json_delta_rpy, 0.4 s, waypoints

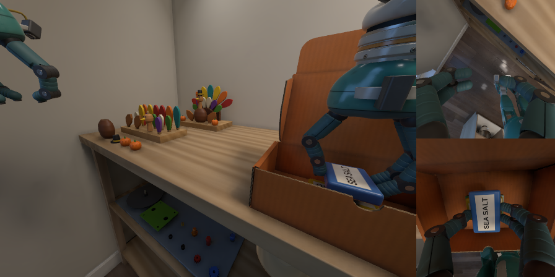R 381 -208 968, 8 -6 -100, -58 -81 0, 47, tips 0 -32 145, 12 32 146, -12 32 146. L 454 319 1067, 18 0 -98, 0 -100 0, 42, tips 0 30 129, 12 -29 130, -12 -29 130. Base. Head 0 17. Camera 202 0 1078, 96 0 -30, 0 -100 0

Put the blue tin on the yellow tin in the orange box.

{"right": {"position": {"x": 1.7, "y": -0.8, "z": -14.3}, "rotation": {"roll": 0.0, "pitch": -0.1, "yaw": 0.0}, "grip": 0.27, "thumb": {"thumb_x": 0.0, "thumb_y": 1.0, "thumb_z": 0.0}, "index": {"index_x": 0.0, "index_y": -0.5, "index_z": 0.0}, "middle": {"middle_x": 0.0, "middle_y": -0.5, "middle_z": 0.0}}, "left": {"position": {"x": -0.2, "y": 0.1, "z": 0.2}, "thumb": {"thumb_x": 0.0, "thumb_y": -0.3, "thumb_z": 0.2}, "index": {"index_x": 0.0, "index_y": -0.5, "index_z": -0.1}, "middle": {"middle_x": 0.0, "middle_y": -0.8, "middle_z": -0.1}}, "base": {"forward": -0.1, "left": 0.2, "turn_left": 0.0}, "head": {"pan": 0.2, "tilt": 0.1}}
